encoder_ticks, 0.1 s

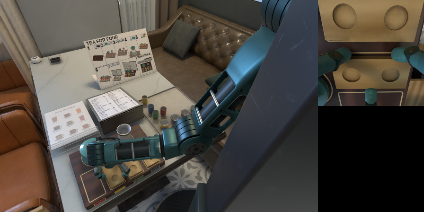R joints -103 18 68 -39 -88 -85, 59 398 48, -1 0 -100, -98 -18 1, 69, tips 0 -40 152, 35 20 152, -41 24 153. Torso joints 764. Base. Camera -259 191 726, 72 8 -69, 13 -99 2
876,2251,2819,1600,1042,1080,69,0,-40,152,35,20,152,-41,24,153,764,0,0,2048

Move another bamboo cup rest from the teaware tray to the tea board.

876,2254,2804,1599,1052,1089,54,0,-39,152,33,21,152,-37,21,153,764,0,0,2048
